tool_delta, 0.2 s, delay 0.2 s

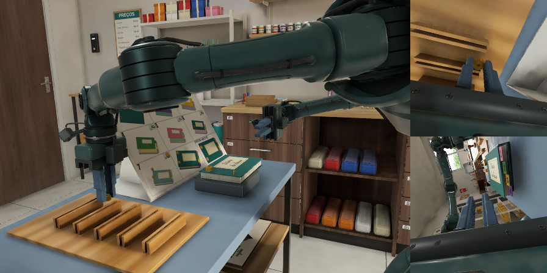R 157 206 991, -58 12 -81, 7 99 10, 14. L -228 277 697, -1 100 -1, 45 1 89, 19. Base. Camera 322, -1 22 98, 100 3 0

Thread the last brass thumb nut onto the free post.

R500500500 L430567461500500455492
